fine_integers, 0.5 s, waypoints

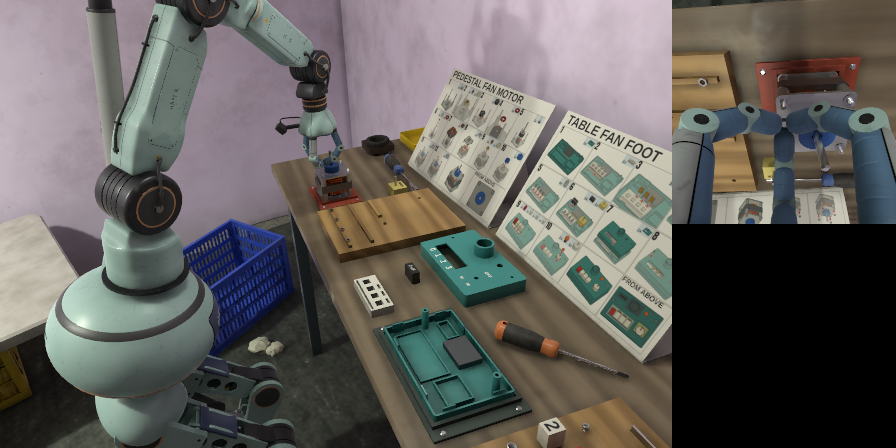R 374 244 113, 0 0 -100, 56 83 0, 6, tips 0 -11 133, 10 5 133, -9 6 132. Base. Camera 107 -934 633, 20 84 -50, 95 -29 -9
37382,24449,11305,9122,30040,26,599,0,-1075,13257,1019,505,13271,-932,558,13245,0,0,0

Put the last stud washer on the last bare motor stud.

37382,24449,9305,9121,30047,-57,0,0,-860,13132,520,298,12964,-439,333,12896,-63,74,0
